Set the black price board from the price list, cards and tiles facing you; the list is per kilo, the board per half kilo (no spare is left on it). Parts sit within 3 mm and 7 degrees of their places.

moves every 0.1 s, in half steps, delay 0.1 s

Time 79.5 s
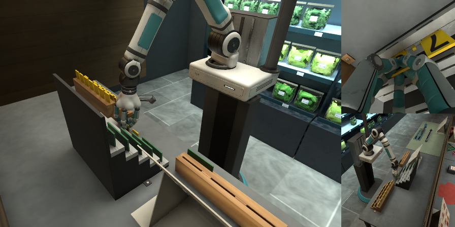C533 R458639442490599493429488431012t500491645i511497647m508515647r492514647l489497647e516494477

Rt500497500i502503499m500496498r500497498l498503499
Rt500489501i509500500m503501499r497501499l490501500
Rt500484501i515498501m505504500r495504500l484499501
Rt500486501i514498501m505504500r494504500l485498501
Ri511497501m505504501r494504501l489497501
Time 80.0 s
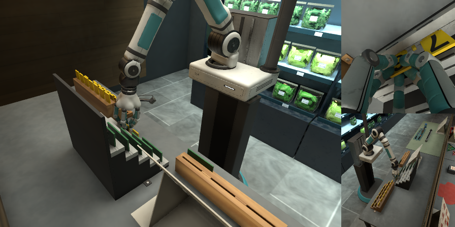C533 R458639442490599493429488431018t500485645i515497646m509516646r491515646l485497646e516494477

Rt500498501i503498500m504504501r495504501l495497500
R499494502i499499500r497504501l501498500
R500486500t500501500m503504501r497504501
R500476500t500501500r498504501l503500499
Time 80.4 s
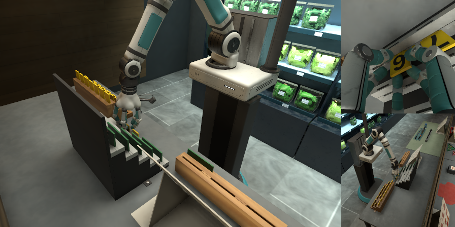C533 R458639442490599493429488431032t500475646i526494647m514518646r486518646l473493647e517494477

R501470504i498499500m500501501r500502501
R501464520m499499500r501500500l502500499
R500458536t500501500m498498500r502498500
R494448551l501500500
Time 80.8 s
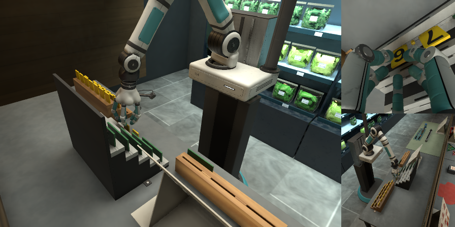C533 R458633444490599493429488431035t500476646i524493647m515521647r484521647l476493647e520491479

R487442564498502499500i499500499l502500500
R474438571
R462436576
R448442573498502499500
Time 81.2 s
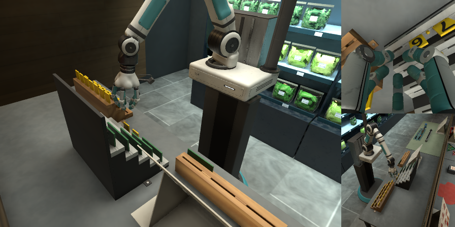C533 R455621456490599492428487432031t500476646i523493646m514519647r486519647l477493647e527485489

R437452568
R426464562
R420474556500502500500
R423488547
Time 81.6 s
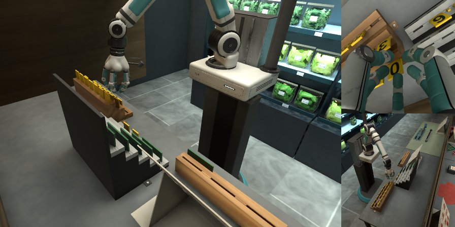C533 R442610471490599491428486432031t500476646i522493646m514519647r486519647l478493646e526485495

R433500537
R451510525
R467514516
R484508509
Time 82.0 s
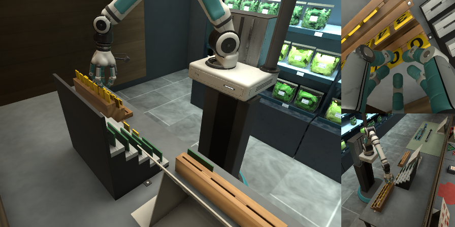C533 R427610479490599491427487433031t500476646i522493646m514519647r486519647l478493646e516490497

hold
R502498501
hold
hold
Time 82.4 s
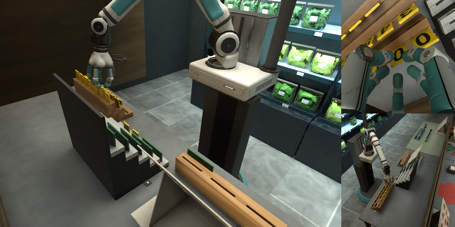C533 R424611480490599491427486433031t500476646i522493646m514519647r486519647l478493646e514491497

hold
hold
R504498499
hold
hold
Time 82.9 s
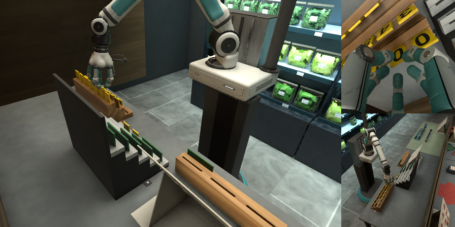C533 R425611480490599491427486433031t500476646i522493646m514519647r486519647l478493646e514491497

hold
R502508501498500499500
R502518501
R501522503
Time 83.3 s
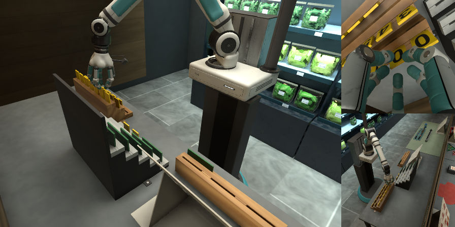C533 R425612480490599490427486433031t500476646i522493646m514519647r486519647l478493646e514491497

R504520501t500501500i499500500m499498500r502498500l501500500
R504514501t500504500i496501500m497496500r504496500l505501500
R502508501
Rt500504500i496501500m496495499r503495499l505501500
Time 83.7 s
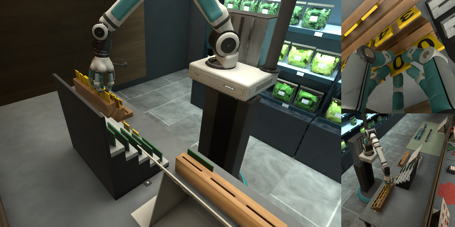C533 R425617480490599490427486433026t500479646i521494646m512517647r488517647l480494647e512493497

Rt500504500i496501500m496495499r503495499l505502500
Rt500504500i496501500m497496500r503495500l505502500
Rt500504500i495502500m499500500r501500500l505502500
Rt500504501i495502500m500501500r500501500l506503500
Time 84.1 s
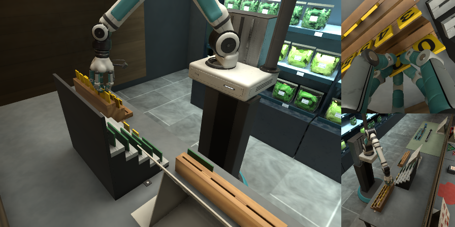C533 R425617480490599490427486433017t500483646i517494647m509513647r491513647l485494647e511493497

Rt500504500i495502499l506503499
Rt500505500i494502499l507503499
Rt500506500i495502500l508503501
R502492501i495502500m500499499l508503501
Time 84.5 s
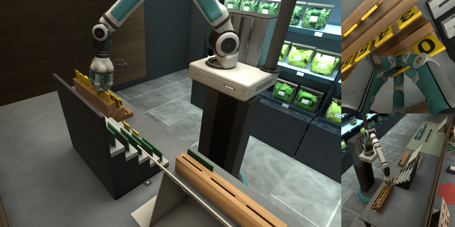C533 R425617480490599490427486433016t500488647i512496647m510515647r490515647l489496648e511493497

R502484501t500507499i494502499
R502476501t500507498i492503501r500498499
R504470501t500506497i493502497m497494498r503493497l510503495
R517464506t500506496i493502494m497493497l511503494
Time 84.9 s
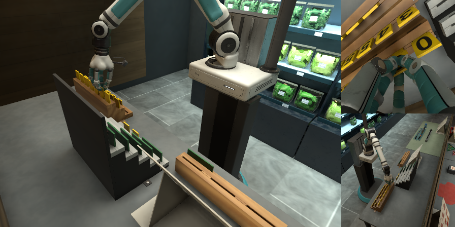C533 R425613480490599490427486433016t500490649i510498651m510516647r490516648l491498651e513492497

R536462507r503493497
R561464497
R579474482t500505497l509503495
R588494464503500499500i494502496r502494497
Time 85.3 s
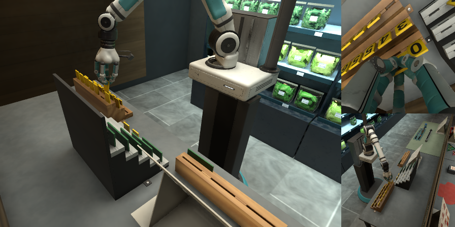C533 R434606480490599490427486433013t500490648i510497648m509514647r491515647l492498651e522487498

R584516450t500504497
R571538441501500496500
R555556437l508504495
R531570437501500498500
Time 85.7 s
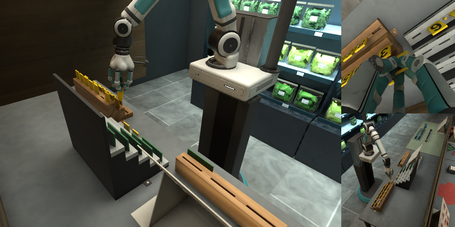C533 R449610470491599492427487433014t500490647i510497647m509514647r492515647l492498650e531483495

R510576442501500498500l508504496
R494570453t500504497i495503497
R485560465l508504496
R484544475
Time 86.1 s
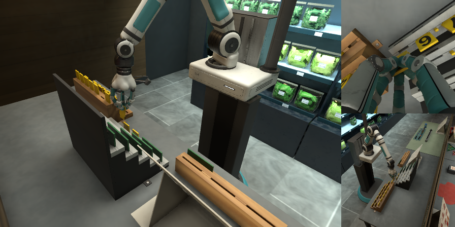C533 R452627456492599493427489433014t500490647i510497647m509514647r492515647l492498650e522488487

R488532485l507505496
R494514494
R498504499500500500500
hold
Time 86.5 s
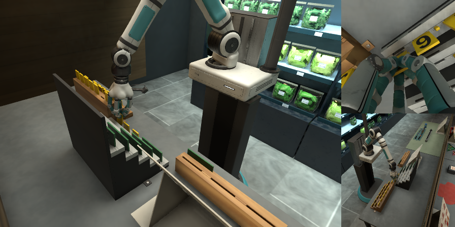C533 R450633453492599492427489433014t500490647i510497647m509514647r492515647l492498650e515493483

Rt500504497
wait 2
R501500503510500495500t500503498i496503497l506505496
R499504502519502490500
R497510501514502492500
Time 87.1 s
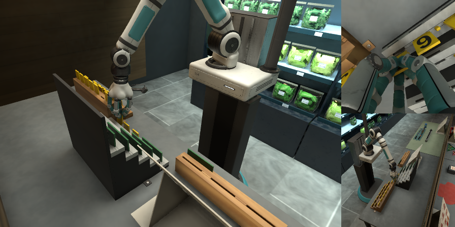C533 R450633453494600495426492433014t500489646i510497647m509514647r492515647l492498650e515493482

R499510502505502498500
R502510501
R500512500499500502500l506506497
R496516499490500509500
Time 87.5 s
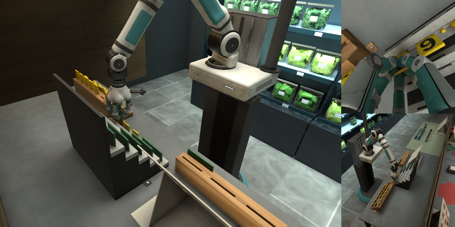C533 R450636453497600502425499434014t500489646i510497647m509514647r492515647l492498650e512496480

R498518499484500515500
R500510500489500513500l506506496
hold
hold
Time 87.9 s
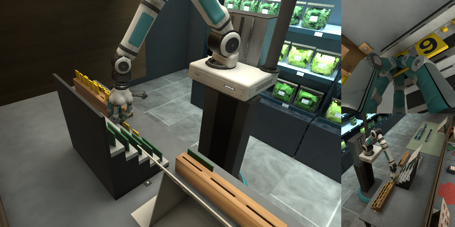C533 R449639453490599495426489434014t500489646i510497647m509515647r492515647l492498650e512496481

hold
Rt500503498l505506497
hold
Rt500502498i497503498l504506497
Rt500496499i503501499m500498498r499497498l496504498
Rt500488499i511498500m503502499r496502499l486500498
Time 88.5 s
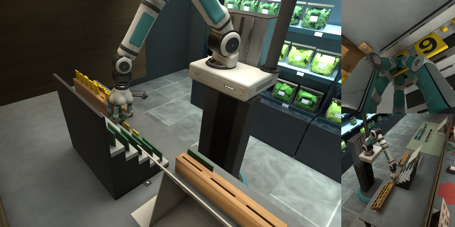C533 R449639452489599494426488434015t500489646i510497647m509515647r492515647l492498650e512496481

Rt500485500i514497500m504504500r495504500l483500498
Rt500489501i514497501m505505501r495504500l482498499
R499498502i510497501m506505502r495504501l487497499
R499496502t500500501i503499501m506506502r496504501l492496498
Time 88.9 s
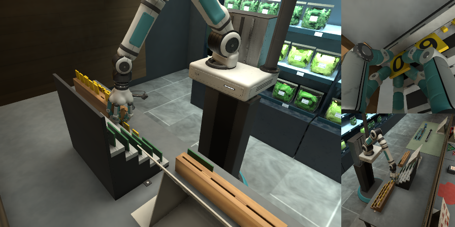C533 R449639453489599494426488434028t500474646i523494646m511516645r488517646l477496647e512496481

R500490500i499500500m505506502r496504501l500498499
R500482500i498500500m504506502r497504501l503499500
R500474500t500501500l504500501
R504466506i499500500m501504501r501500501
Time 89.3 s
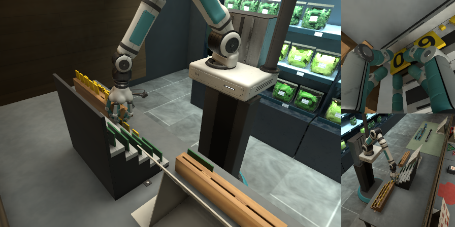C533 R449637453489599494426488434035t500475646i524493647m516520647r484520646l474494646e513495481

R513458516t500501500i499500500m498500500l502500500
R519450530498498499500m498498499r502498500
R518440545l501499500
R509440558496500499500m499498500l501499500
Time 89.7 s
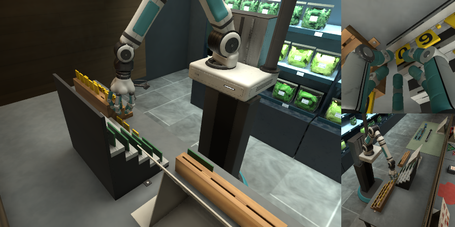C533 R451627457489599493426487433034t500476646i523493647m515521647r485520647l476493647e520490485

R490450573496498499500
R472468577496498499500m499499500
R459492566
R461512550
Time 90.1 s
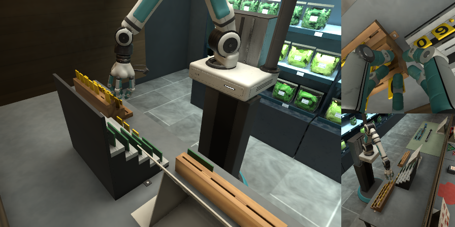C533 R449618470490599491427486433033t500476646i523493647m514520647r485519647l477493647e526485494

R469520531500500500500
R481516518
R491508507
hold
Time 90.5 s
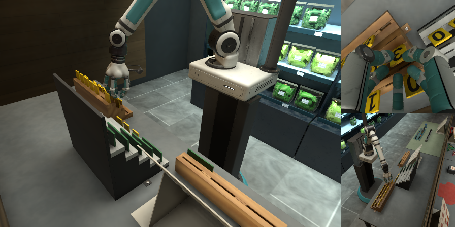C533 R442622478490599490427486433032t500476646i523493647m514519647r485519647l477493647e520488496

hold
R504508499
R504518499
R504522499
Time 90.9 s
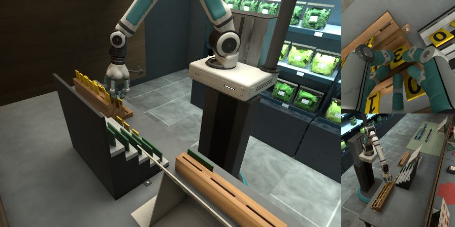C533 R442623477490599490427486433032t500476646i523493647m514519647r485519647l477493647e519488496

R502518501t500501501i498500500m499498500r502498500l502501500
R502514501t500504501i495501500m497496500r504496500l505502500
R502508501t500505500i495501500m497496500r504496500
Rt500506500i495502500m497495500r504495500l505502500
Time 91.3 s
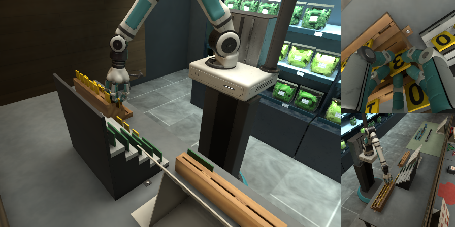C533 R442627477490599490427486433027t500478647i520494647m513517647r488517647l480494647e516490495

Rt500506500i494502500m497495500r503495500l506502500
Rt500505500i494502500m497495500r503495500
Rt500506499i494502499m499499499r501498499l506502499
Rt500506500i493503499l507502499
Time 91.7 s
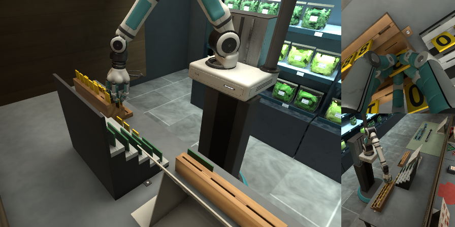C533 R442628477490599490427486433016t500485647i515495648m510513648r491513648l485495648e516490495

Rt500505500i493503499l506503499
Rt500505500i494503499l506503499
Rt500506499i492503501l507503500
R501492503t500507499i491503501l509503501
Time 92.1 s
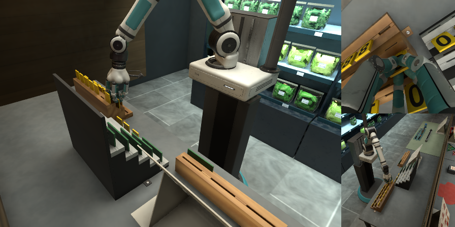C533 R442628477490599490427486433015t500489648i511496648m510515647r490515648l488496648e516490495

R501484503t500504497i491503497m498496498r502495497l509503498
R502476501t500505496i492503492m497494497r504493496l508502493
R504470499l507502492
R518468492i493502493
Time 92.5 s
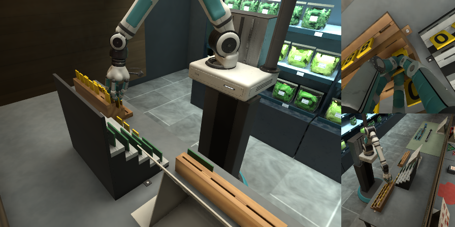C533 R442624477490599490427486433014t500490647i510497650m509515647r491515647l490497650e518489495

R534468478502498501500
R544470454i493502496l506502496
R548474432501500498500r502494498
R545482416i494503496
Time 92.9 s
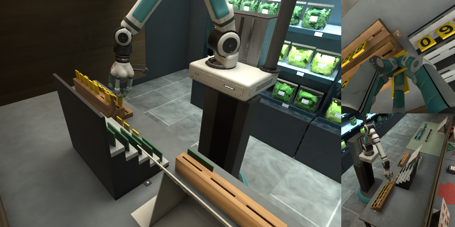C533 R448618472489599491428486433012t500491647i510497648m509514646r492514646l490497648e526485494

R542490407501500498500t500503498
R537498403501500498500l505503496
R534502402501500498500
R529506402
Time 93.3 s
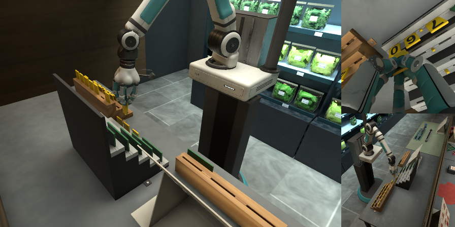C533 R458616449491599493427488433012t500491647i510497648m509514646r492514647l490497647e530484488

R526510405499500497500t500503498l505503497
R520514416i495503496
R513516430
R505518451
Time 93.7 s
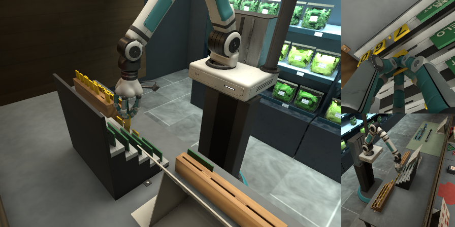C533 R463619429492599493427489433012t500491646i510497647m509514646r492514647l489497647e529487479

R498516470500500500500
R497508486l504503497
Ri495504497
R501498503l504504497
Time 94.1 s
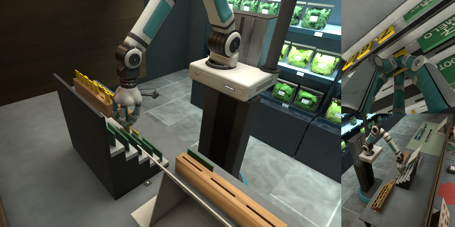C533 R463622423492599494427490433012t500491646i510497647m509514646r492514647l489497647e526490474

hold
hold
Rt500502498i496504497r502494497
R499498504
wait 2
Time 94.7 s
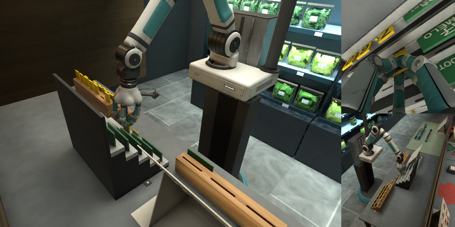C533 R463622423492599493427489433013t500491646i510497647m509515646r492514647l489497647e526490474

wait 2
Rl503504498
R499500502500498500500
R497502501498494499500
R497506503498494499500
R499508504
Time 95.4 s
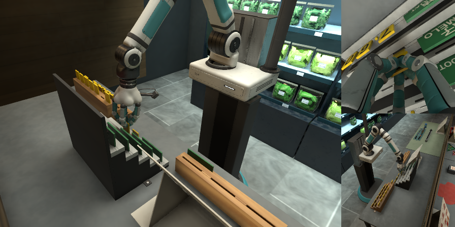C533 R463623423492599493428489431013t500490645i510497647m509515646r492514647l489497647e525490474

R499510502
R500512500
R500512500
R496514499499500502500i497504498
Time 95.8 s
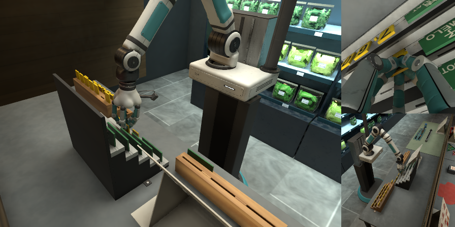C533 R462625423492599492429489430013t500490645i510497647m509515646r492514647l489497647e524491473

R496514499
R498508499497500501500
hold
hold
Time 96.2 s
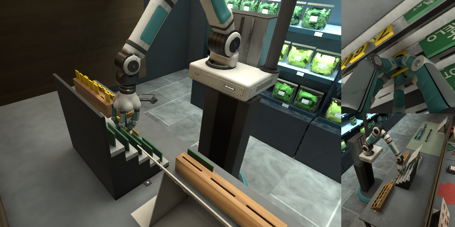C533 R462628422492599492429488431013t500490645i510497647m509515647r492514647l490497647e523492472

hold
Rl502505498
Rt500502499i497505498
Rt500498499i501503498m499497498r500496498l498503498
Rt500490500i510501500m502501499r497501499l490501500
Rt500484500i516499500m505504500r495504500l484499501
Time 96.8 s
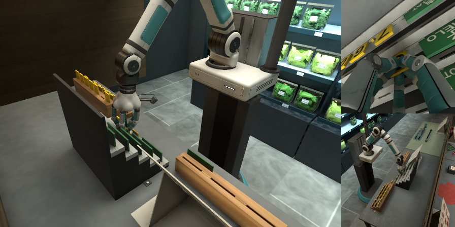C533 R462628422492599491429488431014t500489645i511497647m509515646r492514647l489497646e523492472

Rt500486501i515498501r494505500l485498501
Rt500493501i511497501m505504501r494505501l489497501
Ri504497500m504504501r495505501l495497500
R499494502i500498500r495505502l500499500
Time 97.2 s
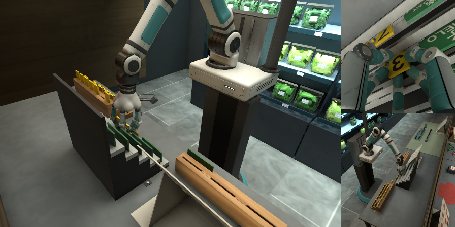C533 R462628422492599491429488431029t500475646i526495647m513517646r488516645l474494647e523492472

R499486502t500501500i498499500r496505502l502500500
R499476502i498500500m502503501r497505502l503500500
R501470504i498500500m500501501
R499464521m499499500r501500500
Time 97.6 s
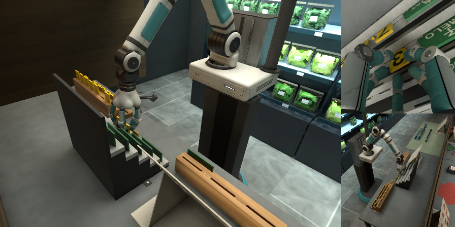C533 R461624422491599491429488431036t500475646i525494647m516520647r484521647l475493647e524491473

R498462540r502498500l501500500
R493460561i499499500m498499500l501500500
R484460579t500501501i498499500m499499500l502499500
R475466591
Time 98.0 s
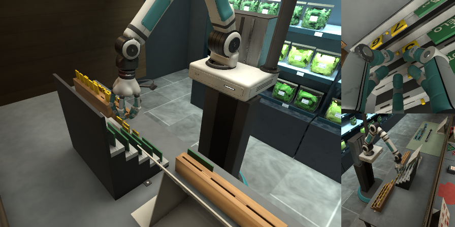C533 R460616432491599491429487431033t500475646i524493647m514520647r485520647l477493647e528487479

R469474597
R463482601
R459488600
R457494599501502503500
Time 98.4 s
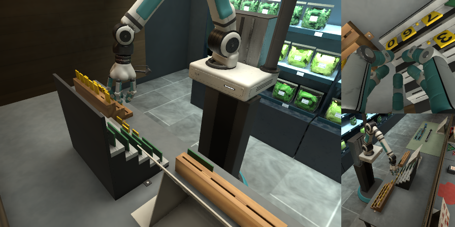C533 R453611453492599491429488431032t500476647i522493647m514519647r485519647l478492647e530484488

R456498599
R454504598
R452508597
R452510595500502500500
